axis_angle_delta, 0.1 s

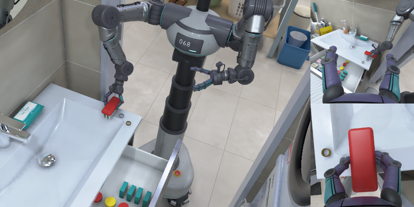R 315 -228 903, 53 -3 -85, -4 -100 1, 38, tips 0 -24 95, 8 26 96, -8 26 96. L 308 80 1177, 37 -90 -22, -92 -39 7, 83, tips 0 50 96, 8 -49 97, -8 -49 97. Camera 1209 181 1881, -70 -17 -69, -35 93 13

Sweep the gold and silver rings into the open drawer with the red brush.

right position: 0.0 0.1 -0.3; rotation: 0.16 -0.98 -0.09 0.2; gripper: 2.3; thumb: 0.0 3.4 -1.8; index: 0.0 -3.2 -1.2; middle: 0.0 -3.2 -1.2
